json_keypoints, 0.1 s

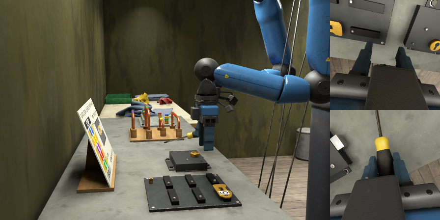R 326 -201 75, 29 -10 -95, -35 -94 0, 32. L 378 116 108, 0 -1 -100, 0 -100 1, 49. Base. Camera 625 1065 356, -13 -98 -14, -99 13 -1
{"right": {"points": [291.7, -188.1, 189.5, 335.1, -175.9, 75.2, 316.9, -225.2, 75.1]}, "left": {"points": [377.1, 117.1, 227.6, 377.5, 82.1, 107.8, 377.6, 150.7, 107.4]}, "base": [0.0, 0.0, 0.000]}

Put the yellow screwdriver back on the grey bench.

{"right": {"points": [274.5, -203.9, 161.0, 327.2, -187.2, 52.4, 323.3, -229.5, 52.3]}, "left": {"points": [377.0, 117.1, 227.6, 377.5, 82.1, 107.8, 377.5, 150.7, 107.4]}, "base": [0.0, 0.1, 0.000]}
